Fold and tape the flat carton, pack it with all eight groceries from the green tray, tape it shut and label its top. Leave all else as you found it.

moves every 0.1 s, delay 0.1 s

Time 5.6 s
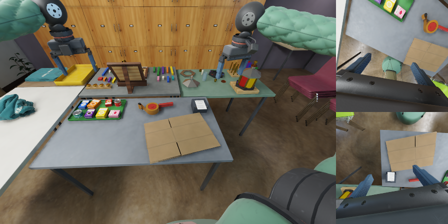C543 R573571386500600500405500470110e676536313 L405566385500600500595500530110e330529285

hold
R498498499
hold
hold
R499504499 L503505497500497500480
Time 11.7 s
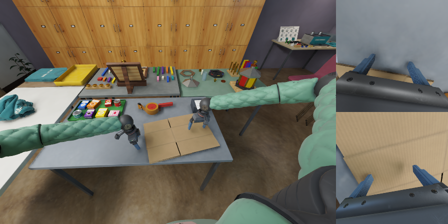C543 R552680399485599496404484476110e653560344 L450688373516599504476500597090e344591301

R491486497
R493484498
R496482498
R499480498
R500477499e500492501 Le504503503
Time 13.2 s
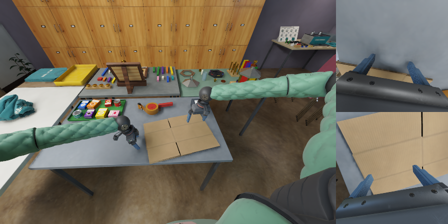C543 R550662398485599496404484476110e657555340 L450687373523597506476500597090e342593297

R526518505 L499500498499500503500
R533523508e505505495 L499500498499500503500
R535524509e503506496 L498500498499500503500
R530521507e503505497 L497501498499500503500
R522515504 L498500498500500503500
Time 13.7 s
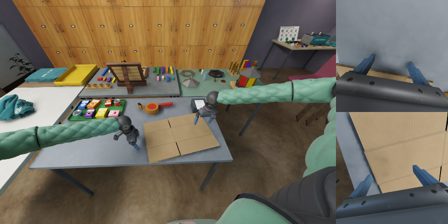C543 R566674402485599496404484476110e661558335 L449688373518598504476500597090e343592299

R512508502 L498501497500500502500
R504501500
hold
hold
hold
L500500499
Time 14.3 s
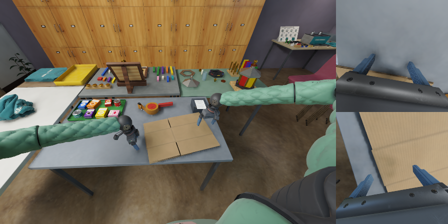C543 R569676403485599496404484476110e662558334 L449688373516599504476500597090e343592300

L500502498
L500499499
hold
L499499499
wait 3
R499499499
R498504498 L500499498
R497510498 L501499499500500501500
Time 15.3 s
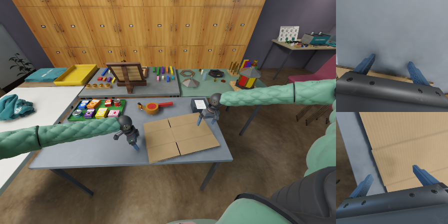C543 R569677403485599496404484476110e662558335 L449688373516599504476500597090e343592299

R496515498 L501499499
R496516498
R497513497
R498508498
R495503497
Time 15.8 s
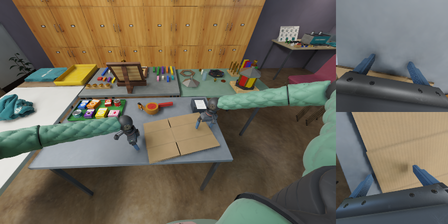C543 R568684403485599496404484476110e659561338 L449688372516599504476500597090e343592300

R491499496
R488498496
R486498496e487500514
R486497495
R485496495
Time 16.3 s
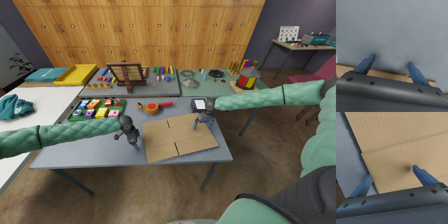C543 R562685401485599496404484476110e656561341 L449688373516599504476500597090e344592300

R486497495
R488498496 L500499499
R490498496 L502499500
R491497496 L505499500
R492494497
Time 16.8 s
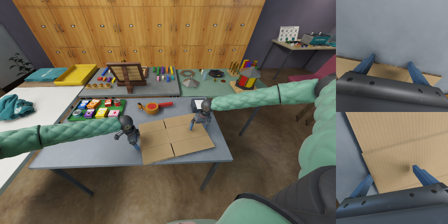C543 R556684400485599496404485476110e654561343 L450688373516599504476500597090e344592301

R491491497
R489489496
R487488495
R486486495
R485484495
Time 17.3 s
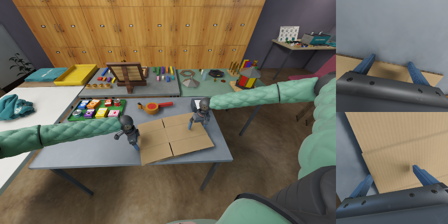C543 R553679399488599497404487476110e653560344 L448688373514599503475500597090e344591301

R487482496e494495506
R488481496
R490479496 L508499501
R491476496 L508499501501500496500
R491472496 L507498500502500492500
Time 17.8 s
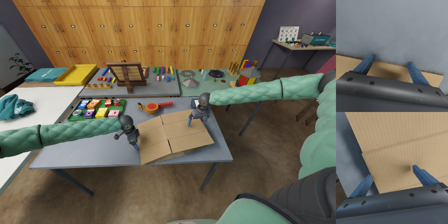C543 R551669399488599497404488476110e655556343 L449688373514599504475500597090e344592301

R490471496 L505498500503500489500
R492480497
L503498499501500496500
R498498498
hold
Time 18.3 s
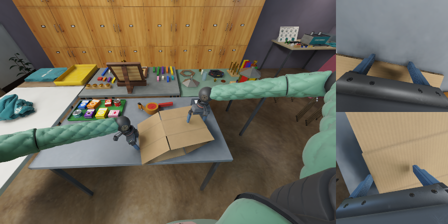C543 R549661398486599496404485476110e656555341 L450688373523597506475500597090e342594297

hold
R489484496500500500500e492495508 L502498500502500493500
R480470493e489489511 L503497500504500487500
R471465491500500499500 L503497499504500483500
R467466490500500499500 L504497499505500482500
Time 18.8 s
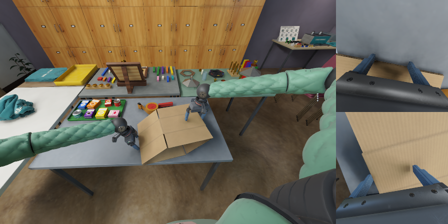C543 R543652397487599496404487476110e654550344 L450687373537592509475500597090e338597290

R462468489500500499500 L504497499505500482500e492517478
R460472488500500499500 L503497500505500482500e494517479
R459478488 L502497500505500482500
R458482488500500500500 L500497499504500483500
R461488489501499499500e466493526 L499498499503500489500
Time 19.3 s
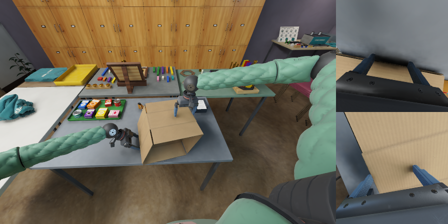C543 R523639392490599497403490476110e642545354 L451687373564575516475500597090e333606277

R464492489e467492524 L499498499502500493500
R469495490500500500500 L498498499
R475497492500500499500
R486500495501500497500
R495502498501500495500
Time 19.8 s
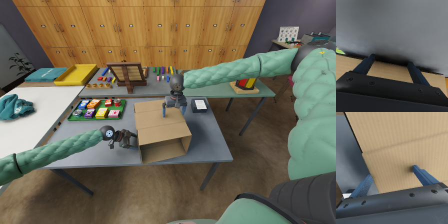C543 R509637388494600498403494475110e630542363 L451687373568571517476500597090e333608274

R500503499501500496500
hold
hold
hold
R501505499
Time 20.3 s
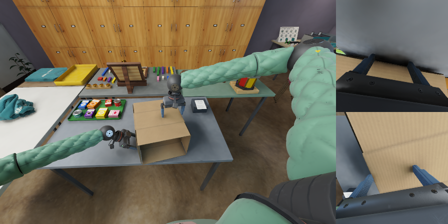C543 R508636388495600499403495475110e628542364 L451687373568571517476500597091e333608274

hold
R502506499
hold
R502506499
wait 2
Le501495507
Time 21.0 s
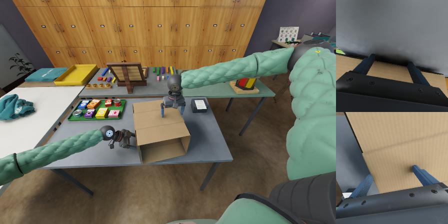C543 R508637388494600499403494475110e629542364 L451687373568571517475500597091e333609274

R502507499 Le500484514
Le500478517
Le500476518
Le501476518
Le502476518
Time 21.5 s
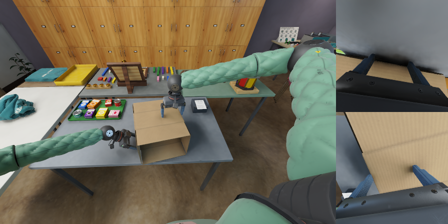C543 R508636388494600499403494475110e629542364 L451687374568571517475500597090e332596282

Le503476518
Le504477518
Le505479517
Le506482516
Le507485515
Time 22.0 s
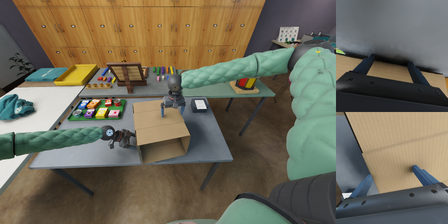C543 R508636388494600499403494475110e629542364 L451687374568571517475500597090e334581291

Le507483515
Le506487512
hold
hold
L497491498
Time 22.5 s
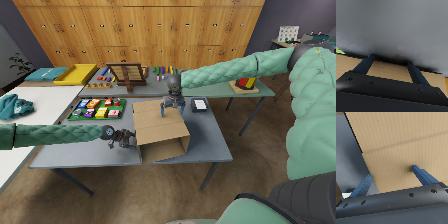C543 R508636388494600498403494475110e629542364 L451687373568571517475500597090e335574296

L493484497
L487476495502499498500
L481476491503497497500
R500505499 L479480489505494495500
L481486489508491493500
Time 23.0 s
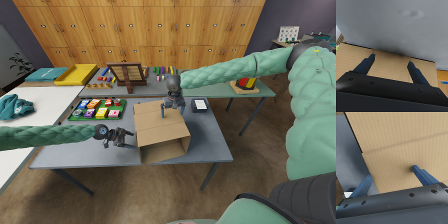C543 R508637388497600499403497475110e627542365 L443677370570567523471497596090e327571285

R501506499 L484492488509488491500
L488493488510487490500
R501507499 L489495487510486490500
L490494487510486490500
L491494486509486491500
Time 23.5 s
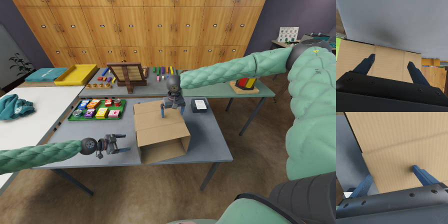C543 R508637389497600499403497475110e628542365 L436673365571548551448488584090e318585260

L491494485509485491500
L493493485509484491500
L495494483508484492500e501532461
L497494483508483492500e502524472
L498494483508483492500
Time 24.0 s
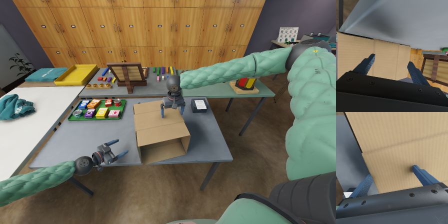C543 R508637389497600499403497475110e627542366 L432671357558529576424487563090e316600239

L501494483507483493500
L502494484507483494500
L503495484506482494500
L504495483506482494500
L506495484506482495500
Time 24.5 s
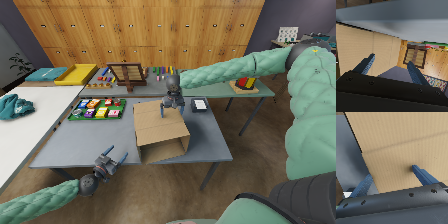C543 R508637389497600499403497475110e627542366 L432668348533513594406491534090e319610231

L508495484505482495500
L508495485505481496500e517530506
L509495486505481497500
L510495487504481497500
L511496487504481497500
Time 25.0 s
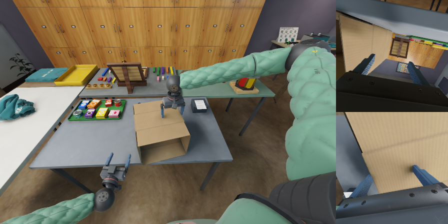C543 R508637389497600499403497475110e627542366 L436666340499504600400497499090e329628232

L512496490503483498500
L513497494502485499500e528533514
L519498498502489499500e527529518
L524499503501494500500
L528499507
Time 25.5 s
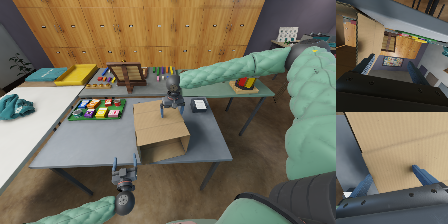C543 R508637389497600499403497475110e627542366 L445665338476500597403500476090e343645239

L531498510e526521521
L530498514e525517524
L528498519e524514526
L524498524e522511525
L520498528501501499500e520508525
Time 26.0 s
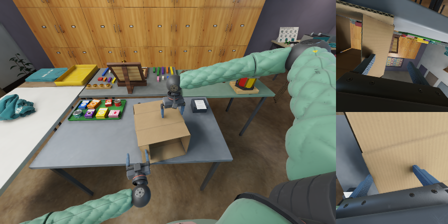C543 R508637389497600499403497475110e627542366 L459665347475501597403499475089e356654250

R500507499500501499500 L514498531e515503524
L507498532e510499523
L499498533e505496520
R501506499 L493498534e501493518
L487499530e497491513
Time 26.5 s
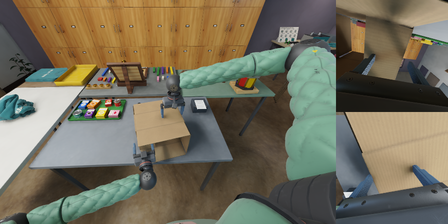C543 R508637389497600499403497475110e626542366 L462665364476500597403499476090e361654260

L484498526e495491510
L485498518e495492507
L488498512
L493499506
hold
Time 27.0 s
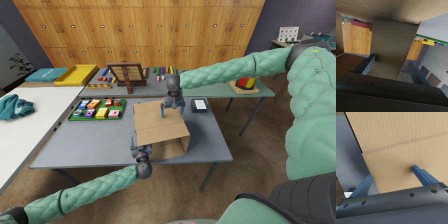C543 R508637389497600499403497476110e627542366 L456665372476500597403500476091e358650262

hold
hold
L495499502500499500460
L492499505500499500460
L491499506500500500460
L491499505500500500460
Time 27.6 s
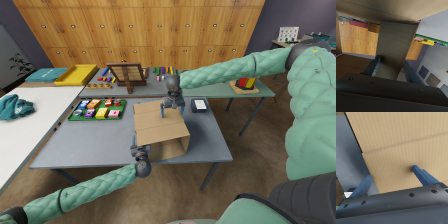C543 R508637389497600499403497476110e626542366 L455665374476500597403499476045e357650262

L494499502500499500470
R501507498
hold
L499499499
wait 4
L498499499
hold
hold
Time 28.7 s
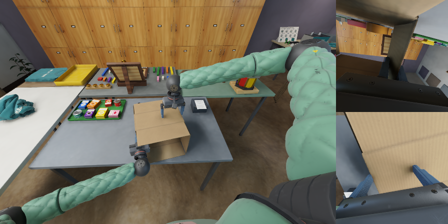C543 R508637389497600499403497476110e627542366 L453665375476500597403499476015e357649262

L499499499500500499540
L499499499500500500540
L498499499500500500540
L499499499501500500540
L499499499501500500536
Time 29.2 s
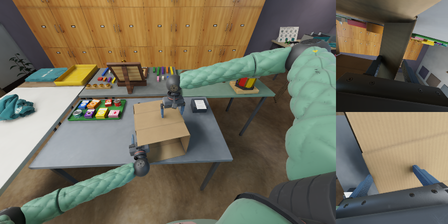C543 R508637389497600499403497476110e627542366 L453665375476500597403500476074e357649262

Le501498504
hold
hold
L499499498
L501499492
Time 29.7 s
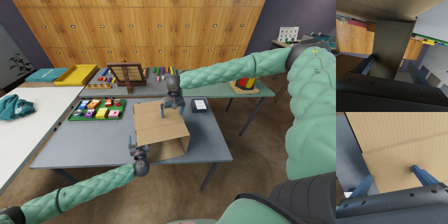C543 R508637389497600499403497476110e627542366 L453666375476500597403500476091e357649262

L504499482
L508499469e501506490
L513499460e502508488
L523499461e510513491
L532499466e520518497
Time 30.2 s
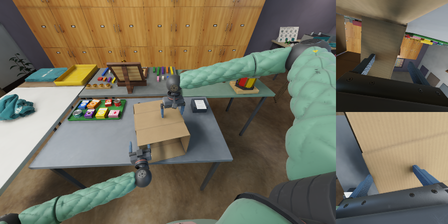C543 R508637389497600499403497476110e627542366 L460665359476500597403500476091e358653257

L542499474e531522505
L549499481e539524510
L552499484e543524512
L551500484e544522511
L551499485e545520511
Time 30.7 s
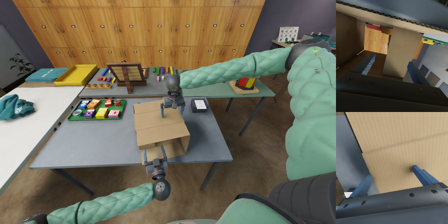C543 R508637389497600499403497476110e626542366 L485666348476500597403499476091e378665260

L552498485e547519510
L553499487e550518510
L553499491e550516511
L553499499e552512514
L553499505e553509516
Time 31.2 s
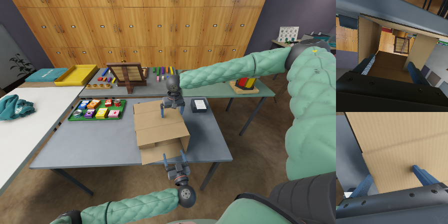C543 R507637389497600499403497476110e626542366 L514666343476500597403499476091e404675265

L551499510e552505517
L550499512e551503516
L549498514e551501515
L546499515e549499515
L536499519e539496515
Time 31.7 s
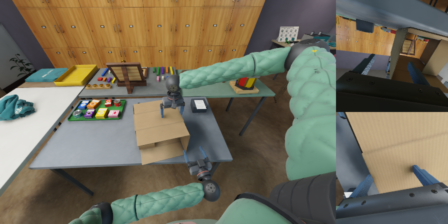C543 R507637389497600499403497476110e625542366 L540666350475499597403499475091e431676273

L524499523e528494515
L512499527e516493515
L501499525e506493513
L491498516e496495508
L483498505e487498502
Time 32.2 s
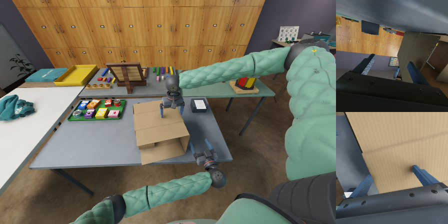C543 R507637389497600499403497476110e624542366 L546666363476499597403499476091e437673279

L474498498e478500498
L469499495e473501496
L467499498e471499497
L467499503e472497498
L467499510e474496500
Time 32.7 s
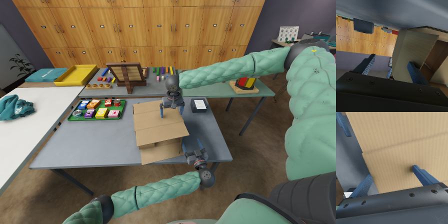C543 R507637389497600499403497476110e625542366 L531666363477500597403499477089e422673277

L468499515e477495503
L472500520e482493506
L476500525e486492509
L483499529500499499500e493492512
L488499531e498492514
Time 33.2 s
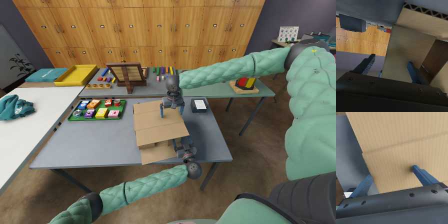C543 R507637389497600499403497476110e625542366 L519665375476500597403500476090e413670280

L494499532e504492515
L498499530e507492515
L501499523e508493513
L502498515
L501498508
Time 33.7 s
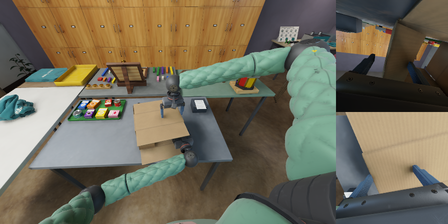C543 R507637389497600499403497476110e625542366 L518666388475500597403500475091e415667286

L500498503
hold
hold
L501498504500500500460
L502498507500500500460
L503499508500501501460
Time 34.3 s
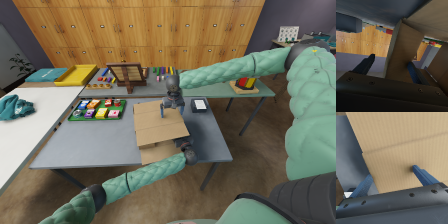C543 R507637389497600499403497476110e625542366 L518666389475500597403500475082e417666287

L504499506500501500460
L503498503500501500460
L502498501500501500460
L501498500501501500460
R500506498 L502499499501500500475
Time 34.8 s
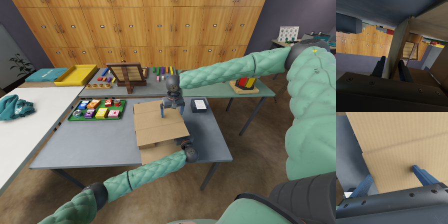C543 R507637389497600499403497476110e625542366 L519666392475500597403499475015e417666287

hold
hold
R502500498500500499490 L502499499500501499500
R505492499500499499500 L502498498
R508480498500496500500 L501494497501502500500e497496505
